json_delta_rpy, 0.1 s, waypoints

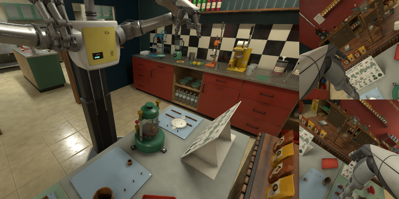R 517 -358 655, 0 0 -100, 100 0 0, 104, tips 9 -10 133, 25 112 135, 7 113 135, -11 113 131. L 628 142 648, 1 0 -100, -100 -2 -1, 74, tips 9 10 133, 17 -112 134, 7 -47 80, -11 -43 72. Base. Camera 980 -506 700, -59 65 -48, 74 67 0

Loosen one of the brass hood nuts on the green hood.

{"right": {"position": {"x": 0.5, "y": 1.0, "z": 0.3}, "rotation": {"roll": -0.1, "pitch": 0.0, "yaw": 0.0}}, "left": {"position": {"x": 16.2, "y": 19.6, "z": -28.8}, "rotation": {"roll": 0.0, "pitch": 0.5, "yaw": -1.1}, "thumb": {"thumb_x": 0.0, "thumb_y": -0.2, "thumb_z": 0.1}, "index": {"index_x": 0.6, "index_y": -0.3, "index_z": 0.6}, "middle": {"middle_x": 0.3, "middle_y": 0.2, "middle_z": 0.8}, "ring": {"ring_x": -0.1, "ring_y": -0.1, "ring_z": 0.1}}, "base": {"forward": 0.7, "left": -0.7, "turn_left": 0.0}}
